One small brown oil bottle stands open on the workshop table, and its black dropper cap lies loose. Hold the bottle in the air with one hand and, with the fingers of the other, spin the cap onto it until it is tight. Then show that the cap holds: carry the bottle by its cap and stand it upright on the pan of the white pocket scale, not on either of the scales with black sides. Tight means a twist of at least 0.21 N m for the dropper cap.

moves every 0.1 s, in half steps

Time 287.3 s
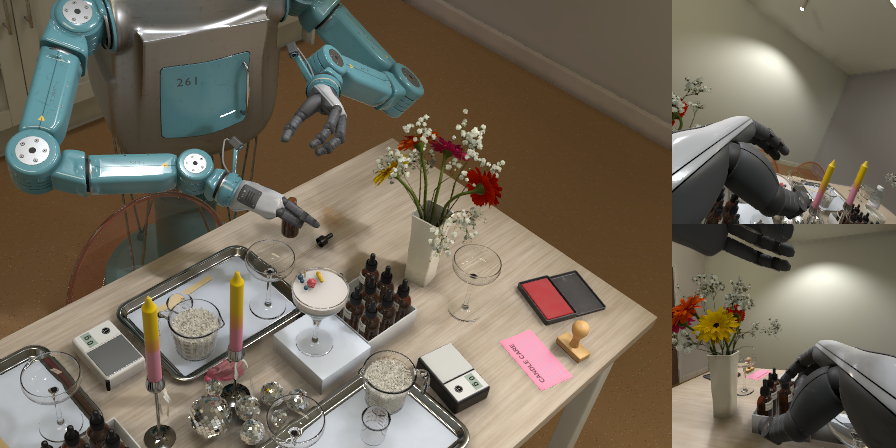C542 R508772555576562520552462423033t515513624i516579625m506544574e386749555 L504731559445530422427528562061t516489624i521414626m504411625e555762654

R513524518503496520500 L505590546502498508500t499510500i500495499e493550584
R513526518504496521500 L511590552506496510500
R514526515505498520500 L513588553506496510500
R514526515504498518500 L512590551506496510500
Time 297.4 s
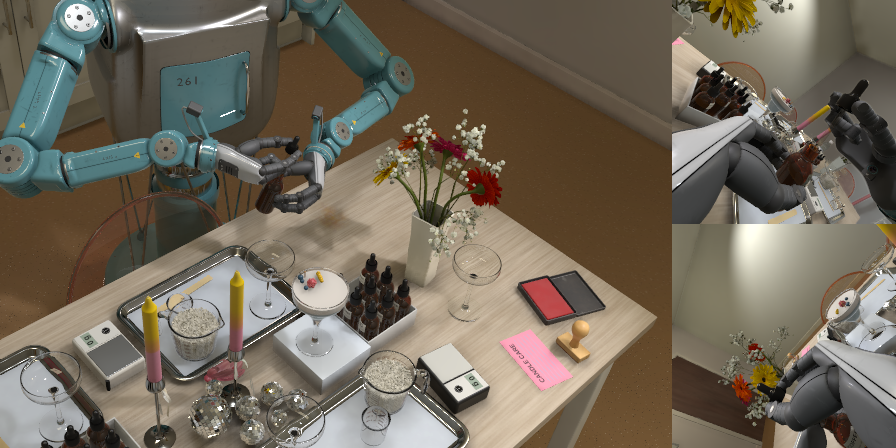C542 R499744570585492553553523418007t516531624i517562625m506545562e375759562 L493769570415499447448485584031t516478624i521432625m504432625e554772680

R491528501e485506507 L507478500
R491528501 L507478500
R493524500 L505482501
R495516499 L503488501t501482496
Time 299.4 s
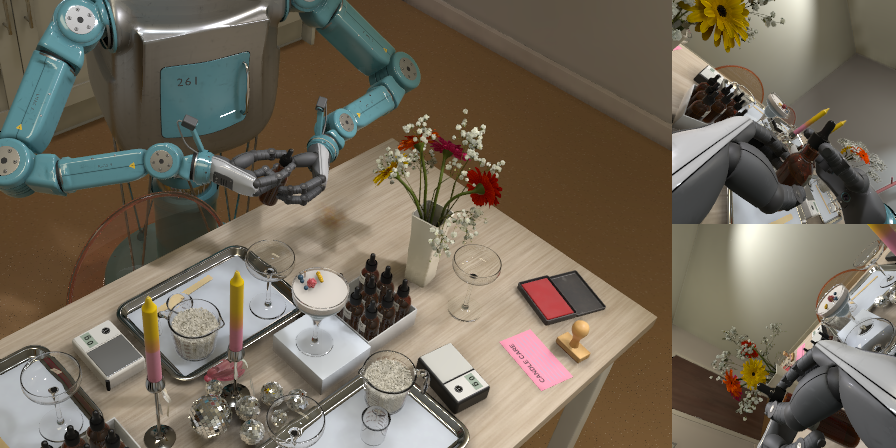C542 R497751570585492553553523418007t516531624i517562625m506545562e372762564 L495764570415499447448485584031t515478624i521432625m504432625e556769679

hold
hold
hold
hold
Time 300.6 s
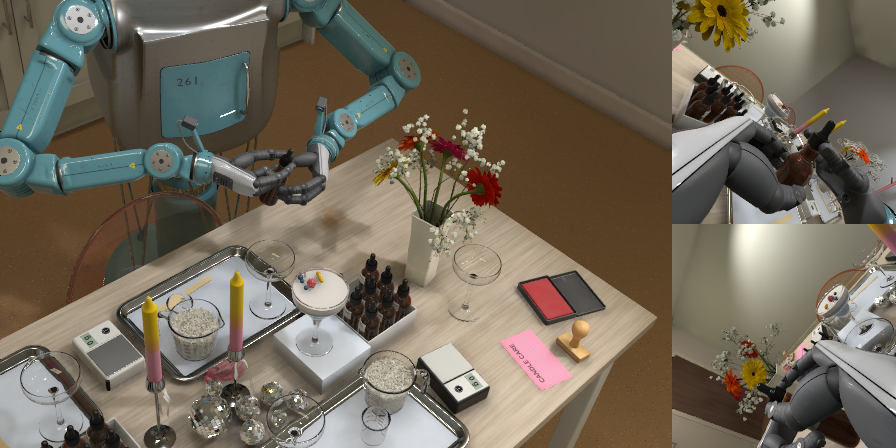C542 R497751570585492553553523418007t516531624i517562625m506545562e372762564 L495764570415499447448485584031t515478624i521432625m504432625e556769679

hold
hold
hold
hold
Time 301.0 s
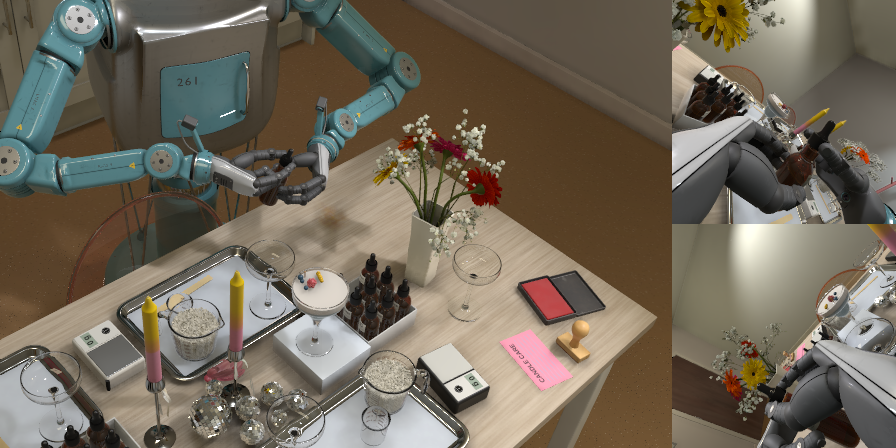C542 R497751570585492553553523418007t516531624i517562625m506545562e372762564 L495764570415499447448485584031t515478624i521432625m504432625e556769679

hold
hold
hold
hold
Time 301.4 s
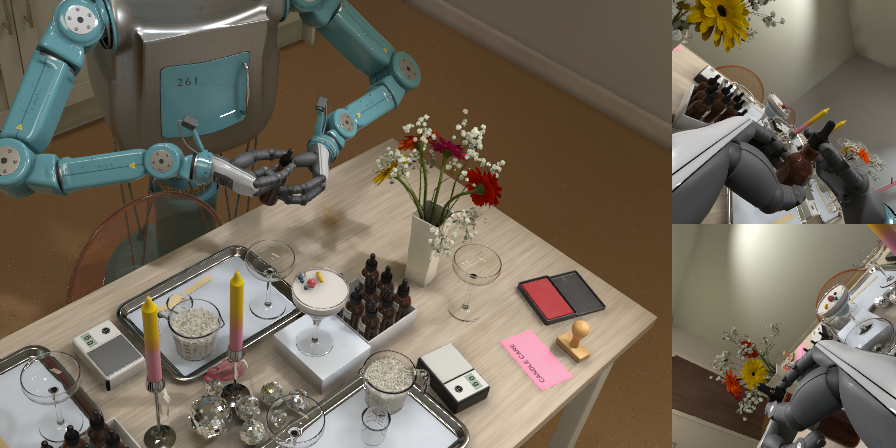C542 R497751570585492553553523418007t516531624i517562625m506545562e372762564 L495764570415499447448485584031t515478624i521432625m504432625e556769679

hold
hold
hold
hold
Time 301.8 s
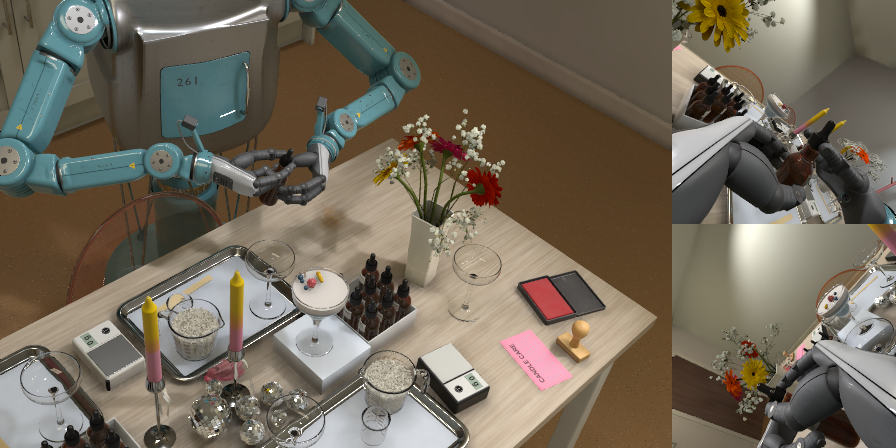C542 R497751570585492553553523418007t516531624i517562625m506545562e372762564 L495764570415499447448485584031t515478624i521432625m504432625e556769679

hold
hold
hold
hold
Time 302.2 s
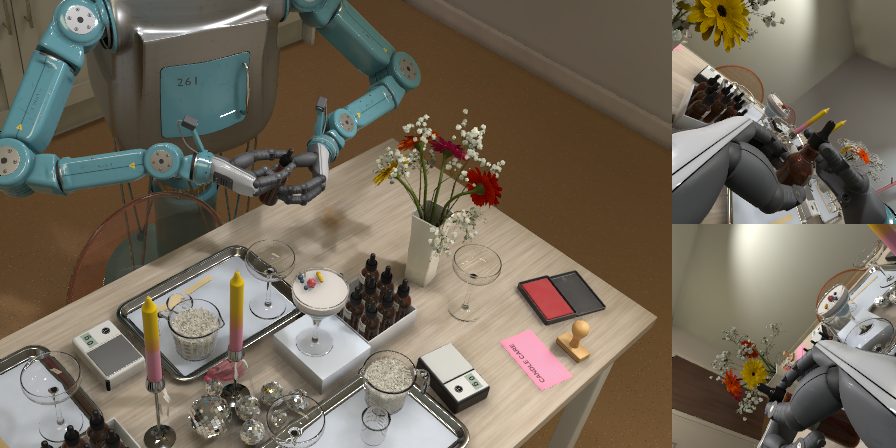C542 R497751570585492553553523418007t516531624i517562625m506545562e372762564 L495764570415499447448485584031t515478624i521432625m504432625e556769679

hold
hold
R501502497496498498500
R501504497492496495500
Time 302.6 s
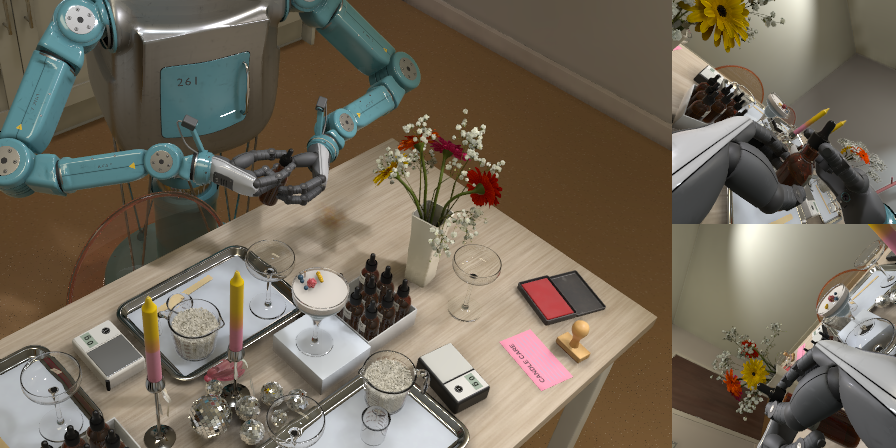C542 R497751570584492553554522419007t516531624i517562625m506545562e372762564 L495764570415499447448485584031t515478624i521432625m504432625e556769679

R499506498493498497500
R497508499
R496510500
R496510500
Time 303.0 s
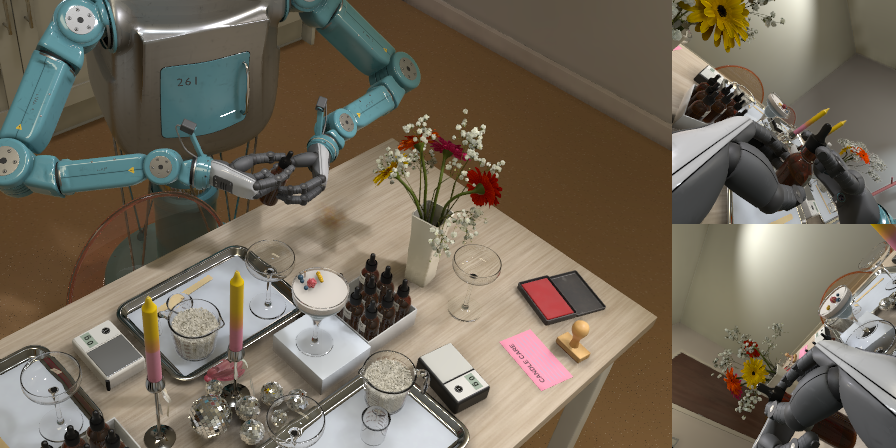C542 R497752569584492554555519418007t517531624i517562625m506545562e372762565 L495764570415499447448485584031t515478624i521432625m504432625e556769679

R497510499t501513497i501486495
R497506499t501510498i501488496
R498504501498504501500 L498498501500494500500
R499502503496510500500t501512497 L499498503503486501500e487516506
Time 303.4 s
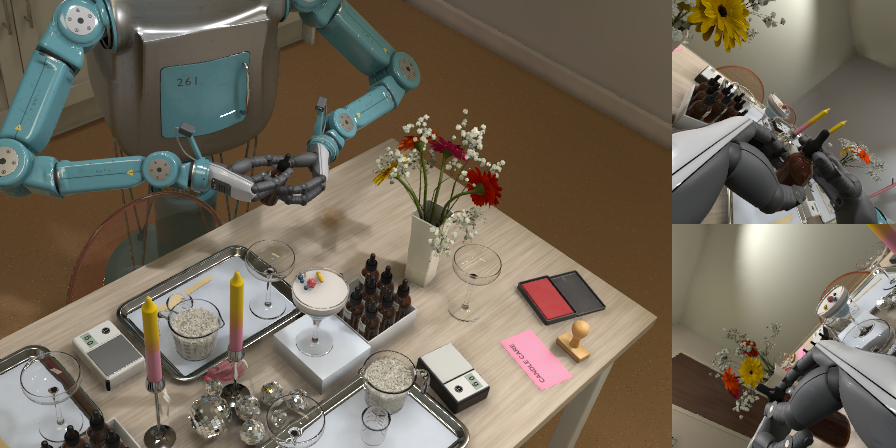C542 R496754569584493553554518418008t517530625i516561625m506545562e371763566 L495764570416499446446485583031t515478624i521432625m504432625e556769679

R500500504495516499500t501512496 L498498504507478500500
R499500503493522500500t501513496i501487495 L498498504510472501500
R498500504493524500500t502515496i502485495 L496496505510468501500
R498500504493524500500t502516495i503484494 L496496505510466501500
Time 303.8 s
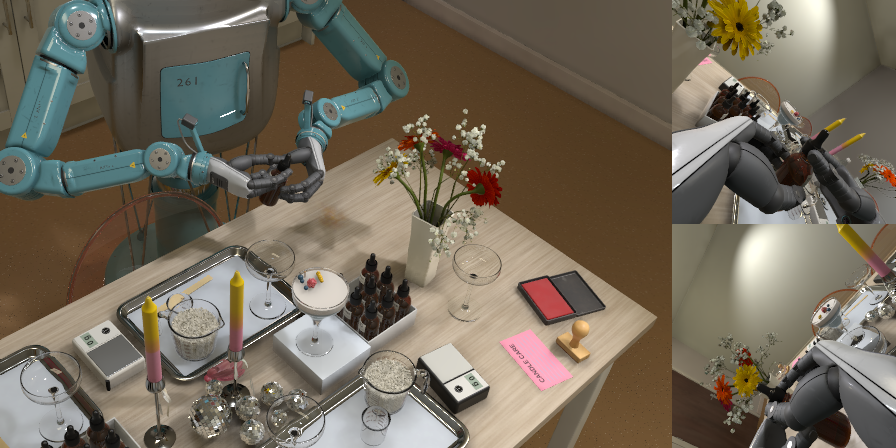C542 R496754570591495542542514410008t516531624i515561625m506545562e373773574 L495764570428503431432480570031t515478624i521432625m504432625e550776680

R499500503493524500500 L496498505510468501500
R499500503493524500500 L495498503510468501500
R498500504493524500500t501515495 L495498503510468501500e445534475
R498500504493524500500 L495498503510468501500
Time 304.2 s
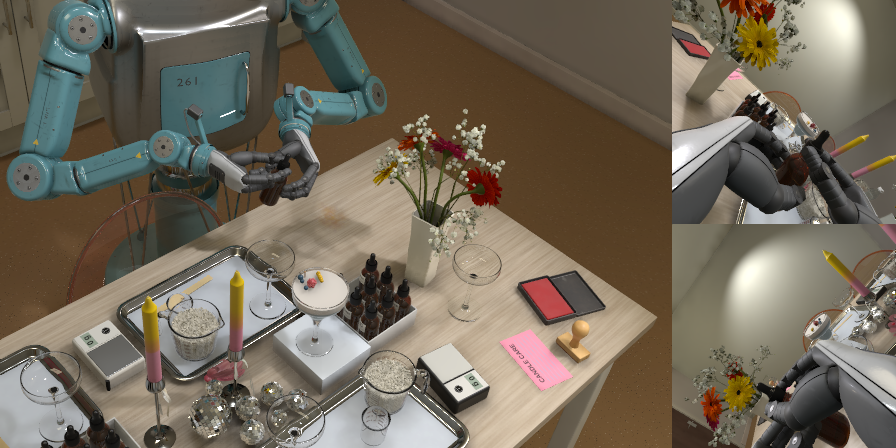C542 R496754570597497526526509404007t517531624i517561625m506545562e377782584 L494764571446508416418474551031t514478624i521432625m504432625e538784676

R499500503492524498500e525532548 L495496503512468500500
R500502504492522498500 L495498503512468500500
R500502504495520499500 L495498503509474499500
R499500503496516500500 L497498502505480501500
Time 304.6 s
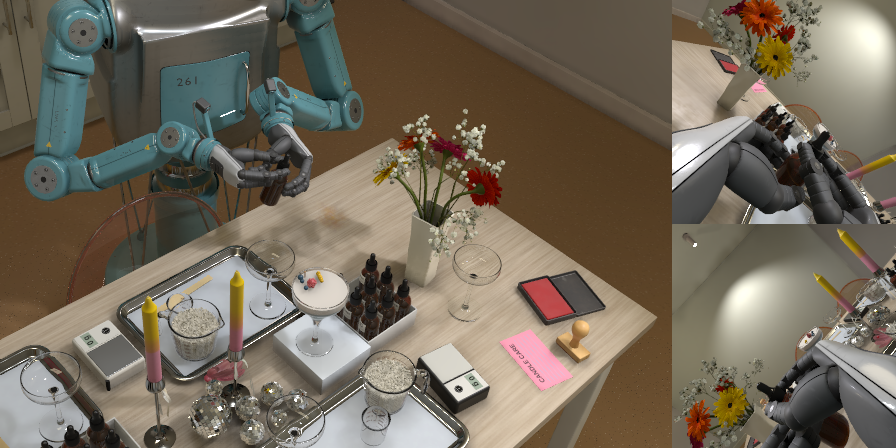C542 R496754570599497510510503401007t517531624i517561625m506545562e382788594 L494764571466515407409472529031t514478624i521432625m504432625e525790670

L498498501503488501500
hold
hold
hold
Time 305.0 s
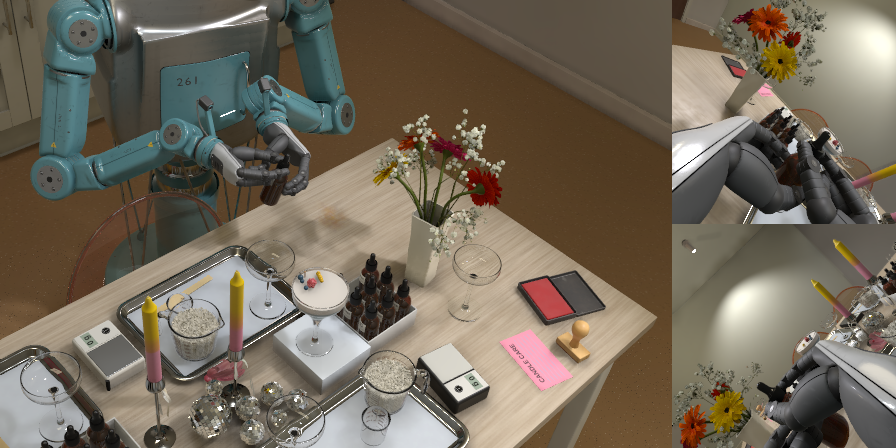C542 R496754570600497506506502400007t517531624i517561625m506545562e383790596 L494764571471516406407471524031t514478624i521432625m504432625e521791668

hold
hold
hold
hold
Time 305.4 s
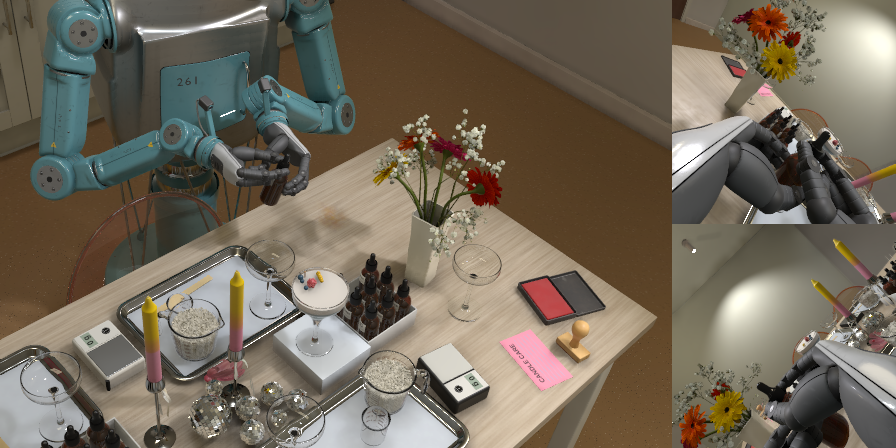C542 R496754570600497506507502400007t517531624i517561625m506545562e383790596 L494764571470516406407471524031t514478624i521432625m504432625e521791668

hold
hold
hold
hold
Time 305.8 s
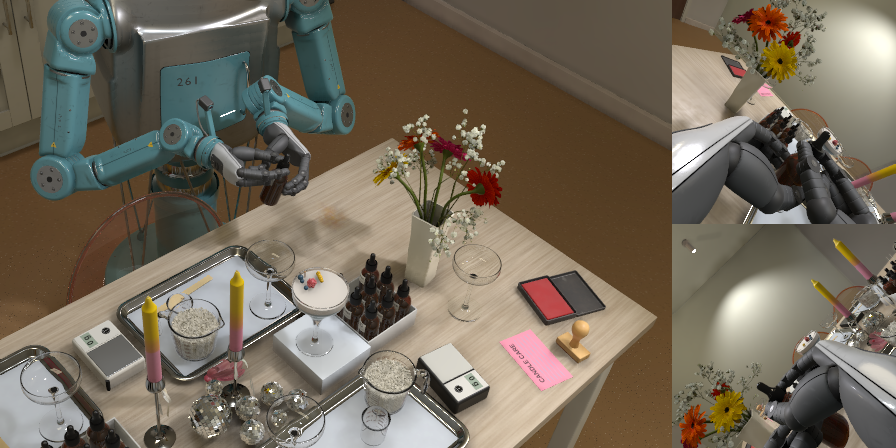C542 R496754570600497506507502400007t517531624i517561625m506545562e383789596 L494764571470516406407471524031t514478624i521432625m504432625e521791668

hold
hold
hold
hold
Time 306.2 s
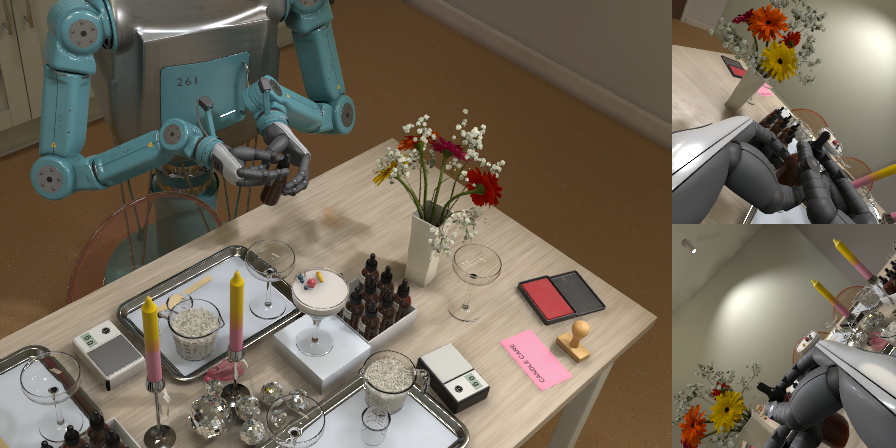C542 R496754570600497506507502400007t517531624i517561625m506545562e383789596 L494764571470516406407471524031t514478624i521432625m504432625e521791668

hold
hold
hold
hold
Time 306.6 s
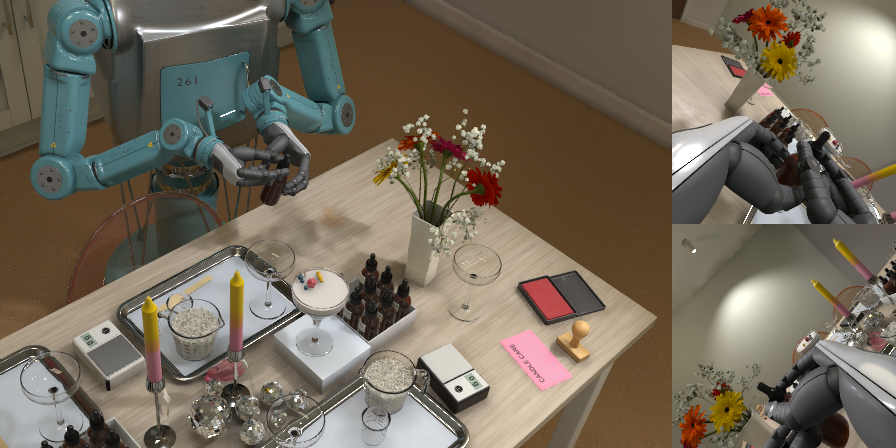C542 R496754570600497506507502400007t517531624i517561625m506545562e383789596 L494764571470516406407471524031t514478624i521432625m504432625e521791668

hold
hold
hold
hold
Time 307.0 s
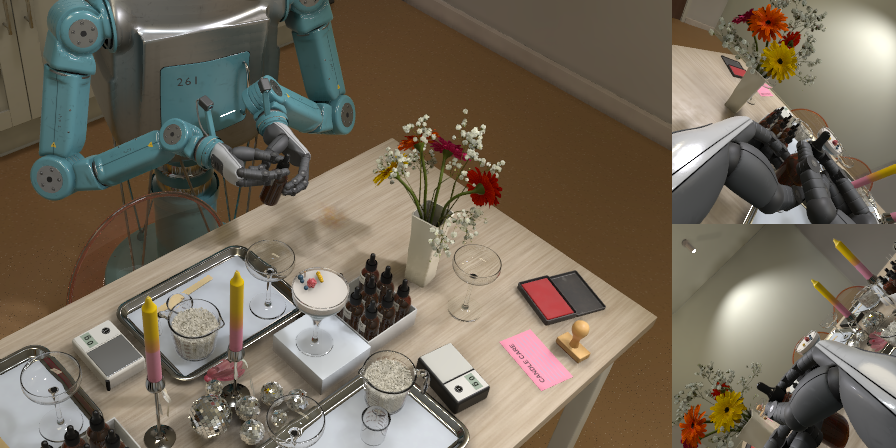C542 R496754570600497506507502400007t517531624i517561625m506545562e383789596 L494764571470516406407471524031t514478624i521432625m504432625e521791668

hold
hold
hold
hold
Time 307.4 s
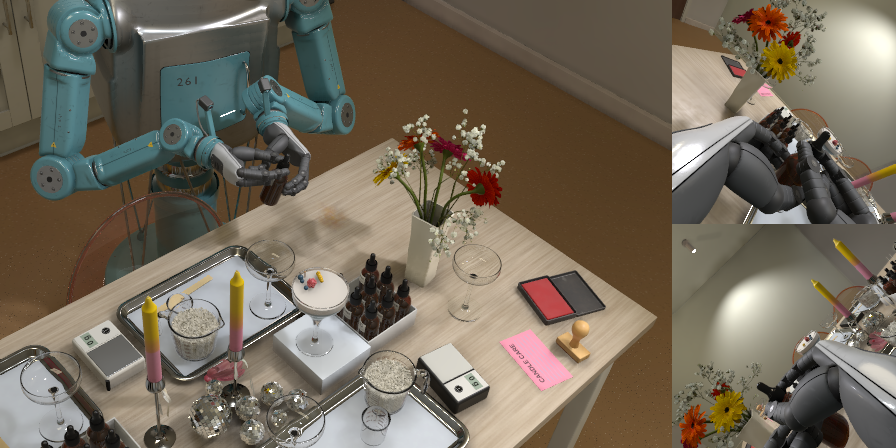C542 R496754570600497506507502400007t517531624i517561625m506545562e383789596 L494764571470516406407471524031t514478624i521432625m504432625e521791668

hold
hold
hold
hold
